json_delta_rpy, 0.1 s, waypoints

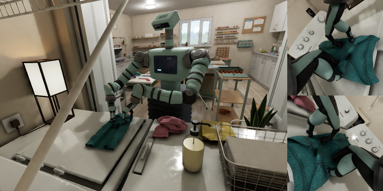R 497 -147 29, 1 1 -100, 76 65 1, 27, tips 13 20 104, 17 59 106, 3 59 105. L 461 -61 29, 2 0 -100, -97 24 -2, 26, tips 12 -20 104, 17 -59 105, 3 -58 105. Base. Camera 1013 470 470, -76 -55 -35, -57 82 -6

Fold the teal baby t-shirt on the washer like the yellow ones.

{"right": {"position": {"x": 0.8, "y": -0.2, "z": -1.8}, "rotation": {"roll": 0.4, "pitch": -0.1, "yaw": -0.1}, "grip": 0.34, "thumb": {"thumb_x": -0.2, "thumb_y": 0.1, "thumb_z": -0.2}, "index": {"index_x": -0.6, "index_y": 1.6, "index_z": 0.6}, "middle": {"middle_x": -0.1, "middle_y": 1.1, "middle_z": 0.3}}, "left": {"position": {"x": 0.9, "y": 0.7, "z": -1.9}, "rotation": {"roll": -0.1, "pitch": -0.2, "yaw": 0.1}, "grip": 0.34, "thumb": {"thumb_x": 1.0, "thumb_y": 0.0, "thumb_z": 0.0}, "index": {"index_x": 0.8, "index_y": -1.9, "index_z": 0.7}, "middle": {"middle_x": -0.1, "middle_y": -2.1, "middle_z": 1.1}}, "base": {"forward": 0.2, "left": 0.3, "turn_left": 0.0}}
